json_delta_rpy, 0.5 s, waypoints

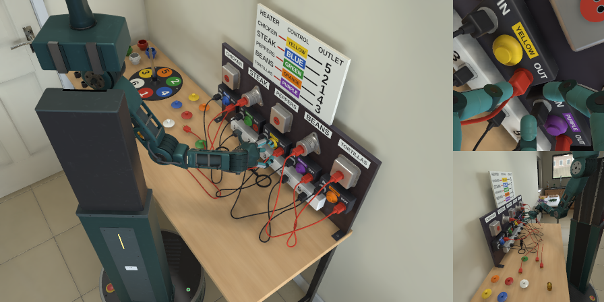R 153 -531 221, 55 -73 -41, -57 -68 46, 37, tips 0 -28 152, 23 13 152, -23 13 152. Base. Camera -857 -376 1308, 68 0 -73, 2 -100 1

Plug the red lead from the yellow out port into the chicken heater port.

{"arm": {"position": {"x": 22.1, "y": 49.5, "z": 27.8}, "rotation": {"roll": -0.5, "pitch": -0.4, "yaw": 0.2}, "grip": 0.26, "thumb": {"thumb_x": 0.0, "thumb_y": -0.3, "thumb_z": 0.0}, "index": {"index_x": 1.2, "index_y": 1.1, "index_z": -0.2}, "middle": {"middle_x": -1.7, "middle_y": 0.8, "middle_z": 0.0}}}
